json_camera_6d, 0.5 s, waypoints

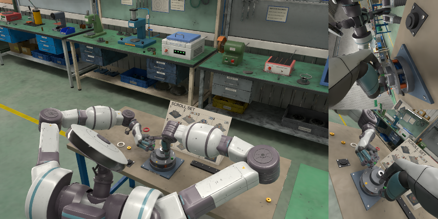R 13 241 1518, 0 87 49, -2 -49 87, 17, tips 22 39 153, 33 76 155, 9 77 155. L -54 218 1618, 90 44 8, 13 -44 89, 0, tips 24 -42 132, 28 -70 135, 9 -55 81. Base. Camera 1104, 0 -87 -50
{"right": {"position": [0.013, 0.241, 1.518], "rotation": [-1.000, 0.011, -0.021, -0.024, -0.494, 0.869], "gripper": 0.017, "thumb": [0.022, 0.039, 0.153], "index": [0.033, 0.076, 0.155], "middle": [0.009, 0.077, 0.155]}, "left": {"position": [-0.054, 0.218, 1.618], "rotation": [-0.424, 0.786, 0.449, 0.130, -0.437, 0.890], "gripper": 0.000, "thumb": [0.024, -0.042, 0.132], "index": [0.028, -0.070, 0.135], "middle": [0.009, -0.055, 0.081]}, "base": [0.000, 0.000, 0.000]}

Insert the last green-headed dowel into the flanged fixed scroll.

{"right": {"position": [0.014, 0.241, 1.518], "rotation": [-1.000, 0.011, -0.021, -0.024, -0.494, 0.869], "gripper": 0.017, "thumb": [0.021, 0.038, 0.154], "index": [0.033, 0.076, 0.155], "middle": [0.009, 0.077, 0.155]}, "left": {"position": [-0.053, 0.221, 1.619], "rotation": [-0.418, 0.785, 0.457, 0.139, -0.442, 0.886], "gripper": 0.000, "thumb": [0.025, -0.045, 0.131], "index": [0.028, -0.067, 0.133], "middle": [0.009, -0.055, 0.081]}, "base": [0.000, 0.000, 0.000]}
